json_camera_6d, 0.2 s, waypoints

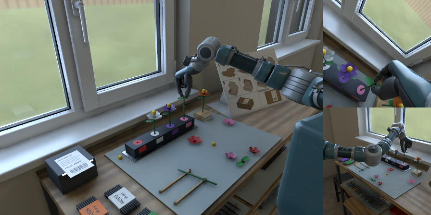R 92 -54 963, 4 91 42, -70 -27 66, 1, tips 16 35 124, 16 58 126, 6 44 68, -10 42 60, -22 40 54. Base. Camera 1329, -3 -91 -42
{"arm": {"position": [0.092, -0.054, 0.963], "rotation": [-0.711, 0.323, -0.624, -0.702, -0.273, 0.658], "gripper": 0.001, "thumb": [0.016, 0.035, 0.124], "index": [0.016, 0.058, 0.126], "middle": [0.006, 0.044, 0.068], "ring": [-0.010, 0.042, 0.060], "little": [-0.022, 0.040, 0.054]}, "base": [0.000, 0.000, 0.000]}

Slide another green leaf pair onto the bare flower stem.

{"arm": {"position": [0.092, -0.047, 0.965], "rotation": [-0.708, 0.321, -0.629, -0.705, -0.266, 0.658], "gripper": 0.000, "thumb": [0.016, 0.040, 0.123], "index": [0.017, 0.053, 0.124], "middle": [0.006, 0.044, 0.068], "ring": [-0.011, 0.042, 0.060], "little": [-0.021, 0.040, 0.054]}, "base": [0.000, 0.000, 0.000]}
